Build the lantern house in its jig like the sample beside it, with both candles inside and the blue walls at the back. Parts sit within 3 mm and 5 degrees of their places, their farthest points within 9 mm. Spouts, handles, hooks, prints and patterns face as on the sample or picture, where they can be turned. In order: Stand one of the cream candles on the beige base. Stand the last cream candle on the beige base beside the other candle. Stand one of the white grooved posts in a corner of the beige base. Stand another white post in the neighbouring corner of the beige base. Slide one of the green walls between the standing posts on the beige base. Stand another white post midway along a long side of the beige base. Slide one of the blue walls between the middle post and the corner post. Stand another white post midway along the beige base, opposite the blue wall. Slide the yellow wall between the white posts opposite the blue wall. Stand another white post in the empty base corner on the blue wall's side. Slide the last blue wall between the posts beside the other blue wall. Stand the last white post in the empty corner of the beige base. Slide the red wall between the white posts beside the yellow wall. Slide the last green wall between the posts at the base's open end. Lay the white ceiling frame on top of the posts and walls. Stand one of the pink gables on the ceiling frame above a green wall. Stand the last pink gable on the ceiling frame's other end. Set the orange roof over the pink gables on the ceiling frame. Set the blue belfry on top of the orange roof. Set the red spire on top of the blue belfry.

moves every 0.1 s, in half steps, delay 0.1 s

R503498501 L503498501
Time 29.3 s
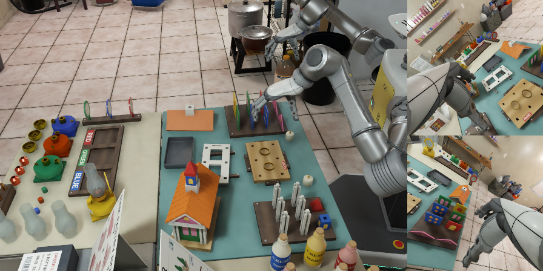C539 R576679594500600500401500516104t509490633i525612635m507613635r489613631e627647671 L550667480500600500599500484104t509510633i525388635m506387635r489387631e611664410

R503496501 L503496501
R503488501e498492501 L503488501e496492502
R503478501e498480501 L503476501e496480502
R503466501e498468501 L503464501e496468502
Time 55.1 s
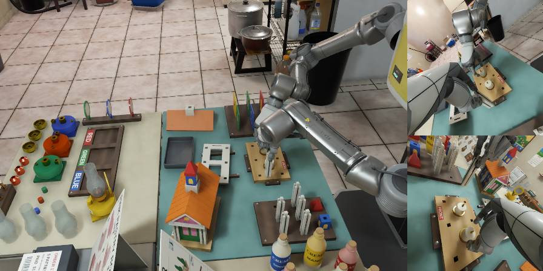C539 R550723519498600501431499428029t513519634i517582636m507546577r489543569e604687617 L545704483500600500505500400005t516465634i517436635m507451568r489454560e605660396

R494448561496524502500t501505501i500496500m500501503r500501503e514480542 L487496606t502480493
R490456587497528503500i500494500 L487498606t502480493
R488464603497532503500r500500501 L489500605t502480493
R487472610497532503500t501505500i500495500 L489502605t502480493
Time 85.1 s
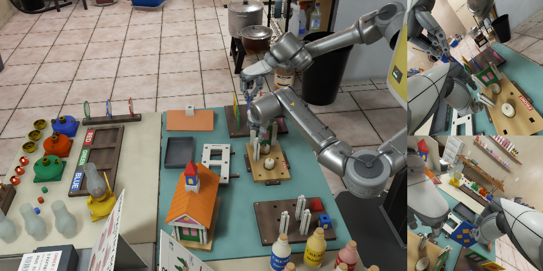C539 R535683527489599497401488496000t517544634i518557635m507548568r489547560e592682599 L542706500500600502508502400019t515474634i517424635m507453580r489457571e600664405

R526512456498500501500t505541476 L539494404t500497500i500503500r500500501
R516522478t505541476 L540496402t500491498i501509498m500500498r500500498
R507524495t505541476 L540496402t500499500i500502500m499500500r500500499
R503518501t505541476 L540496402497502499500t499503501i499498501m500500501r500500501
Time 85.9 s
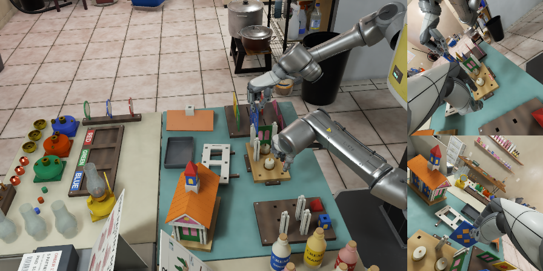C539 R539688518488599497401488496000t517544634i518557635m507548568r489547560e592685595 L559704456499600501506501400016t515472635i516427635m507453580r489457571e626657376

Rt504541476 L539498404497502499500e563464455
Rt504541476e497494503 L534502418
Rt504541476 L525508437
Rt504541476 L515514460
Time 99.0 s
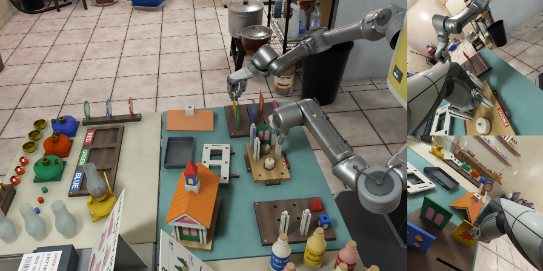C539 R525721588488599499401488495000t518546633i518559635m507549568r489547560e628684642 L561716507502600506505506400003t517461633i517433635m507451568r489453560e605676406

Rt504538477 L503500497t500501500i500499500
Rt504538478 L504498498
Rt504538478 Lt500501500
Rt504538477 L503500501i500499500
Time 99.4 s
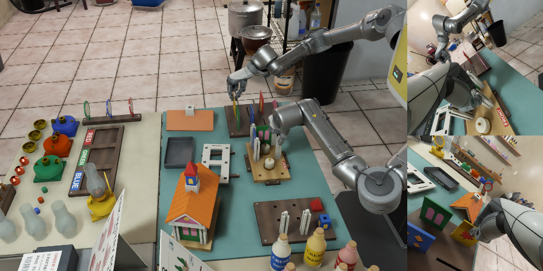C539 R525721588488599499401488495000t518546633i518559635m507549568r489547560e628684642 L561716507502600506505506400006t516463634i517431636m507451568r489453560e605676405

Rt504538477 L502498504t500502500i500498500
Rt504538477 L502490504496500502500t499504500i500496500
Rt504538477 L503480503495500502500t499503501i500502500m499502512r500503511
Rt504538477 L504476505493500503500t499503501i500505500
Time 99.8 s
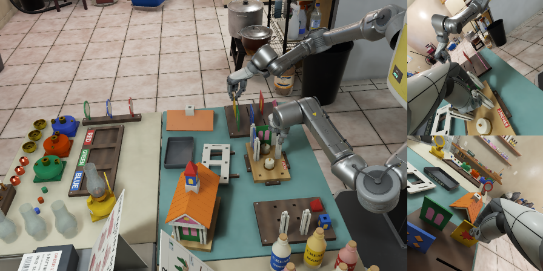C539 R525721588488599499401488495000t518546633i518559635m507549568r489547560e628684642 L561714508501600503505503400009t516467634i517429636m507453574r489456566e604674406

Rt504538477 L504476505493500503500
Rt504538477 L503484503495500502500i500506500
Rt504538477 L502492499i501506500
Rt504538477i509458471 Li501506500
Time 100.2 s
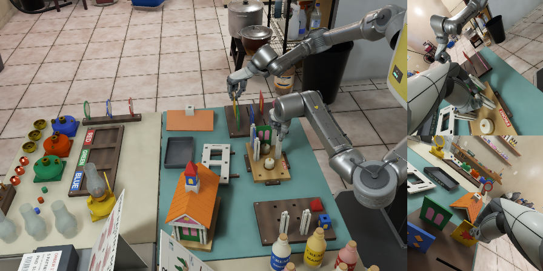C539 R525721588488599499401488495000t518546633i518559635m507549568r489547560e628684642 L561712509500600500505500400007t516468635i517436636m507453580r489456571e602672407

Rt504538477 Li501506500
Rt504538478 Li500506500
Rt504538478 Lt500498500i500505500
Rt504538478 Lt501492498i501507497r500500499
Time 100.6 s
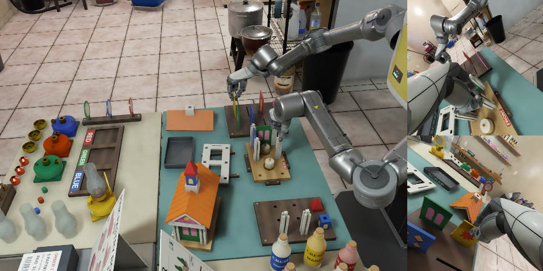C539 R525721588488599499401488495000t518546633i518559635m507549568r489547560e628684642 L561711509500600500505500400004t516468635i518442636m506453580r489456571e602672407

Rt504538478 Lt501486496i502512495m500500497r500500497
Rt504538478 L502500499t502483495i503514494
Rt504538478 L502504499t501485496m500500496r500500497
Rt504538478 L502510499500502500500t501485496m500500497r500500497
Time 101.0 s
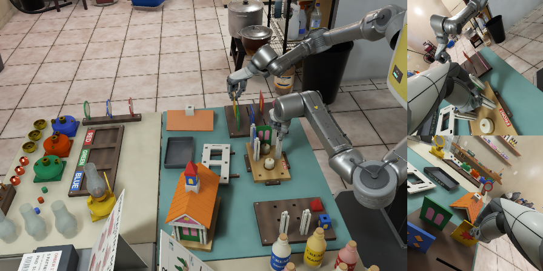C539 R525721588488599499401488495000t518546633i518559635m507549568r489547560e628684642 L561712509500600500505500400000t516464634i519444635m507453577r489456568e602672408

Rt504538478 L504516498t501486496m500500497r500500497
Rt504538478 L504522498t501486496m500500497r500500497
Rt504538478 L501524497t501487496m500500497r500499497
Rt504538478 L503526497t501486496m500500497r500499497
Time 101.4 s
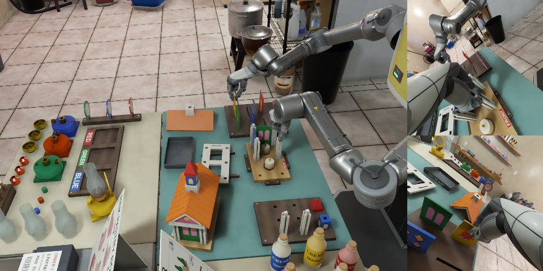C539 R525721588488599499401488495000t518546633i518559635m507549568r489547560e628684642 L561713509499600500505500400000t516464634i520444635m507453572r489456564e602673408

R499500498t504538478 Lt501486496m500500497r500499497
Rt504538478 Lt501485496m500500497
Rt504538478 Lt501485496m500499498r500499498
Rt504538478 Lt501485496m500499498
R501494497t504538478 L505524496499496498500t501485496m500499499r500499499
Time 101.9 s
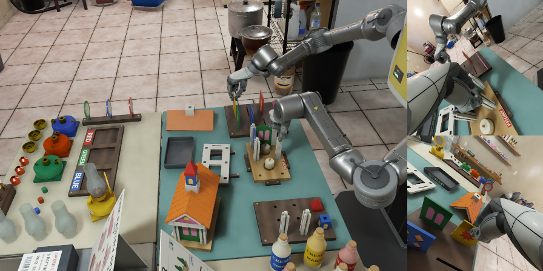C539 R525721588488599499401488495000t518546633i518559635m507549568r489547560e628684642 L561713509499600500505500400000t516464634i520444635m507452568r489454560e602673408

R501484497t504538478 L503524497499488498500t501485496
R499468498t504538478e488478507 L503520497499484498500t501491498i500508497
R501448497t504538478 L504512498t500498500i500501500
R504428494t504538478 L504508498499496498500t500501500i500499500
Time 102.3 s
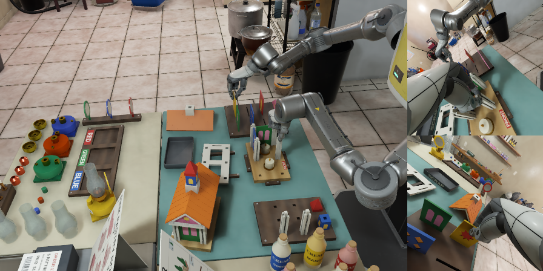C539 R525717588487599499401487495000t518546633i518559635m507549568r489547560e626681644 L561713509500600500513500401000t516465634i519444635m507452568r489454560e603674408

R508410488t504538478 L504506498
R514400477t504538478 Li500498500
R522400460499498498500t504538478 L504504494t500501500
R529408446t504538478 L505498491t500504499i500494500
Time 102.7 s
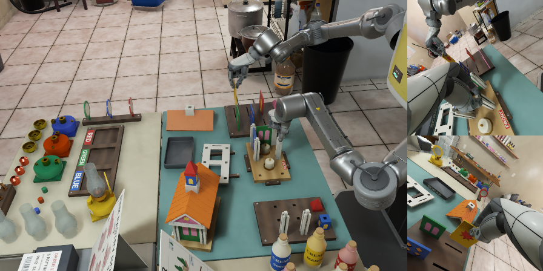C539 R528696583488599499401487495000t518546633i518559635m507549568r489547560e621673645 L561713509500600500513500401002t516466634i520443635m507452568r489454560e603674408

R536424432t504538478 L503488492t498508500i498486500m500501505r500502505
R543440420498500501500t504538478 L502474495t498511500i497480500m500502505
R549458413t504537478e455498463 L501460497m500501508r500501506
R551474408t504537478 L502458495t499503500i498494500r500501506
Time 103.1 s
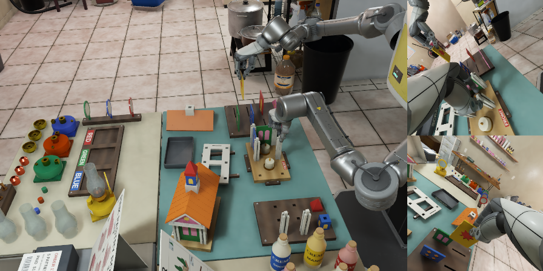C539 R535684570487599498401487495000t518546633i518559635m507549568r489547560e612670640 L561709508500600500513500401019t514475634i517427635m507453573r489456565e602671406

R550486406t504537478 L501468478m500499506r500501506
R551494403499500498500t504538478 L498480455500502500500t501495500
R551498401t504537478 L493488429i500504500m500500503
R553502401t504537478 L493492409500502500500t500496500i500502500m500500501
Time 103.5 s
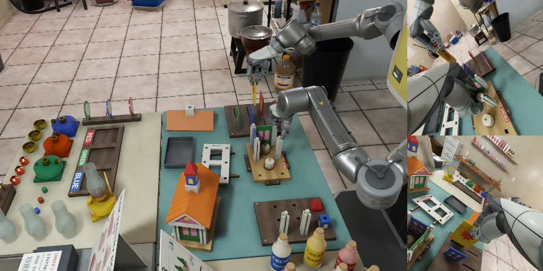C539 R545681550487599497401487495000t518546633i518559635m507549568r489547560e602674626 L560704502500600500513500401020t514474634i516423635m507453579r489457571e605667400

R553504402t504537478 L492494397500502500500t500501500i500499500m500500501
R553504407t504537478e459516417 L492498392500504500500t500499500i500502500
R549506413497498499500t504537478e465512421 L490498393t500496499i500504499
R541510425t504537478 L491500395500502500500t500501500i500499500e543470448
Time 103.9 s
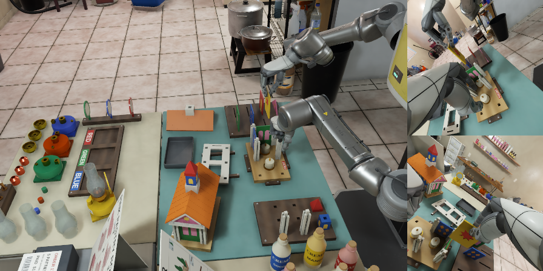C539 R555682530487599497401487495000t518546633i518559635m507549568r489547560e593677609 L558703480500600500511500401017t515473634i516425635m507453580r489457571e615662387

R530516448t504537478 L489500396499502498500t500500501i500501500
R518518470t504537479 L491500395497504499500t500497500i500503500m500500499r500500499
R509520490t504537479i510457471 L491500395t500501500i500499500m500499500r500500501
R504518500t504537479 L489498396500502500500t500500499i500499501m500499500r500500501
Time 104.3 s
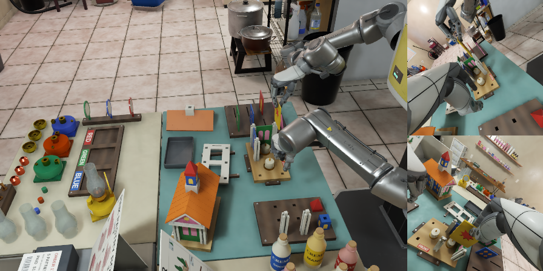C539 R561687519488599496401487494000t518546633i518559635m507549568r489547560e592680601 L555703454500600500509500400014t515470634i517427635m507453580r489457571e624656377

R502510504t504537479 L489500396500504500500t500502500i500500501m500500501
Rt504537479 L490502397
Rt504537479 L491504399497502499500
Rt504537478 L492504407497502499500r500500499
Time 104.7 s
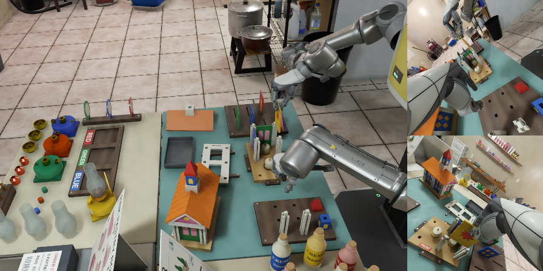C539 R561688519488599496401488494000t518546633i518559635m507549568r489547560e592681602 L553704435500600501507501400016t515472634i517427636m507453580r489457572e631653372

Rt504537478 L495510428
Rt504537479 L497514453
Rt504537479 L499516478
Rt504537479 L500514496
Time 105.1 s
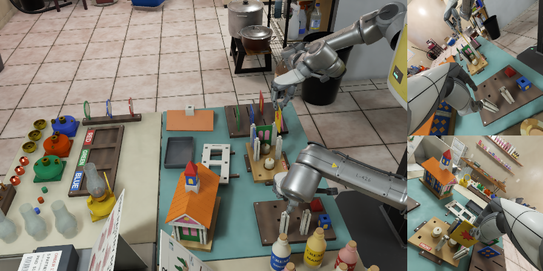C539 R560688519488599496401488494000t518546633i518559635m507549568r489547560e592681602 L551707421500600500506500400016t515472634i517427636m507453580r489457571e633654371

Rt504537478
Rt504537478
Rt503537478
Rt503537479 L503498501
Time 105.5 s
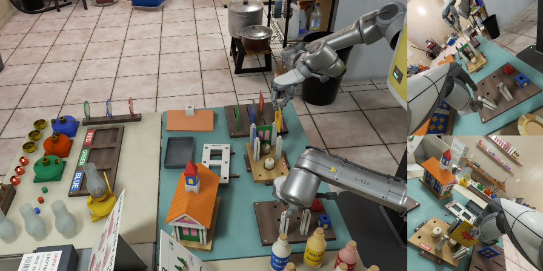C539 R560688519488599496401488494000t518546633i518559635m507549568r489547560e592681602 L551708421500600500506500400016t515472634i517427636m507453580r489457571e632654371

Rt503537479
Rt503537478i510457470
R502498505t503537478 L502498504
Rt503537478 L502496505
R504500505t503537479 L502496505500502500500
Rt503537479
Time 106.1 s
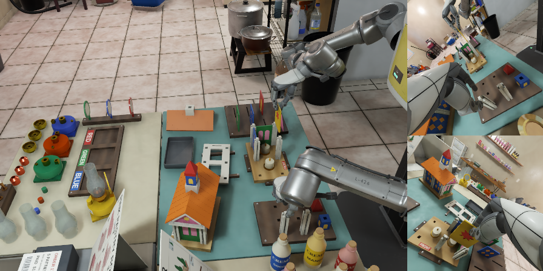C539 R561688520488599496401488494000t518546633i518559635m507549568r489547560e593681602 L551708421500600500506500400016t515472634i517427636m507453580r489457571e632654371

Rt503537478
Rt503537478
R505500502499500503500t503537478 L501504502
R510502502499498507500t503537479 L502514504i499502499
R508510503t503537479 L503526503t501497500i500506499
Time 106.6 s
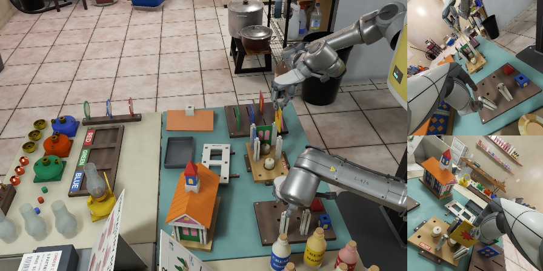C539 R561688520487599496401486494000t518546633i518559635m507549568r489547560e593682603 L551709421500600500505500400016t515472634i517427636m507453580r489457571e632655372

R506520504t503537479 L503534501t501496500i500506500e496512506
R501522506496500500500t503537479 L501532502
R500518511489500500500t503537479 L502524504t500497500i500504500
R502510510489500500500t503537479 L503514503t500497500i500506500
